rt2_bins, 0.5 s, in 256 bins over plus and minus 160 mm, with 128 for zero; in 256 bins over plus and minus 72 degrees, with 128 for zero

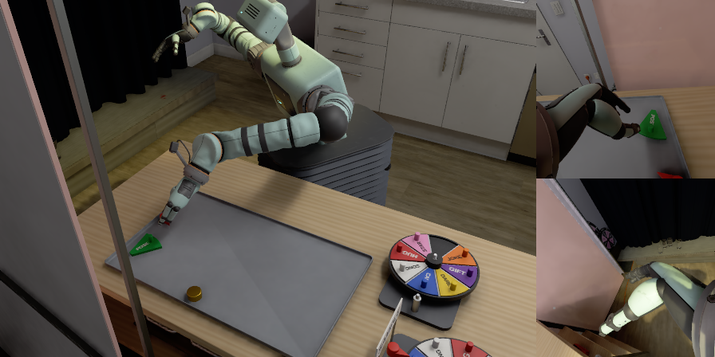R 470 -287 210, 61 68 -42, 58 -74 -34, 81, tips 13 -10 103, 18 89 104, 3 90 105. L 680 407 97, 50 -29 -82, -50 -87 1, 14, tips 12 -21 105, 13 -58 106, 6 -37 62. Base. Camera 824 1358 881, -33 -74 -59, -91 42 -2

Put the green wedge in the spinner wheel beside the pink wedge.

0 128 128 128 128 128 128 0 128 128 128 128 128 128 128 128 128 144 118 95 128 127 128 210 128 128 128 128 128 128 128 128 128 128 128 128
